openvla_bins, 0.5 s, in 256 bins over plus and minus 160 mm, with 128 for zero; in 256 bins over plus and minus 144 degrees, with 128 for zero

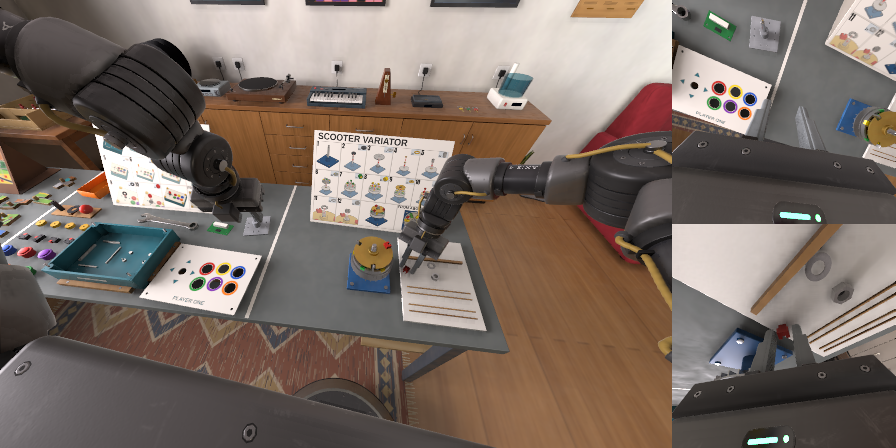R 208 121 642, -24 83 50, 75 48 -44, 23. L -194 -16 495, -1 37 93, 100 -1 1, 36. Base. Camera 592, 0 -67 -75

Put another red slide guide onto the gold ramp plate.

128 128 128 128 128 128 1 128 128 128 128 128 128 83 128 128 128
